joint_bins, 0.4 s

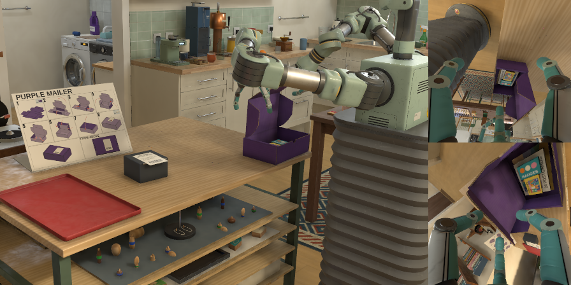R joints 121 26 -106 129 -135 86 143, 495 -51 1180, 63 13 -77, -43 88 -20, 65, tips 0 -41 147, 36 21 147, -33 20 147. L joints 108 55 -91 110 -98 103 63, 441 223 1157, -2 -29 -96, 78 60 -20, 136, tips 0 78 147, 66 -38 147, -65 -37 147. Torso joints 441. Base. Camera -669 1713 1587, 63 -71 -30, -74 -67 3

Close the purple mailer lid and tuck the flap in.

123 165 134 117 172 109 81 106 128 129 128 127 128 128 128 128 128 119 115 129 101 131 123 130 189 128 119 128 118 134 128 138 133 128 127 128 128 128
